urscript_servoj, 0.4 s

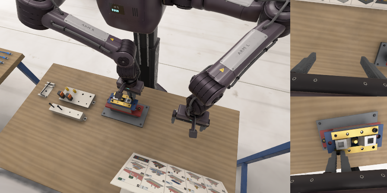R joints 100 -7 -116 98 -62 7 16, 351 83 149, 0 -1 -100, -5 -100 1, 9. L joints 111 69 -129 108 -70 2 -53, 423 362 172, 0 0 -100, 1 -100 0, 110. Torso joints 870. Base. Camera 709 287 857, -46 -18 -87, -31 95 -3
servoj([1.7488, -0.1158, -2.0205, 1.7042, -1.0881, 0.1136, 0.2867]) # right
rq_move(235) # right
servoj([1.9459, 1.2024, -2.2441, 1.8823, -1.2241, 0.0273, -0.9247]) # left
rq_move(0) # left
set_torso([0.870])
set_base([0.000, 0.000, 0.0000])

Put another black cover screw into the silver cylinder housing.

servoj([1.6293, -0.0801, -1.9111, 1.6576, -1.2250, 0.0273, 1.0561]) # right
rq_move(211) # right
servoj([1.9459, 1.2025, -2.2441, 1.8838, -1.2240, 0.0263, -0.9234]) # left
set_base([0.000, 0.000, 0.0001])
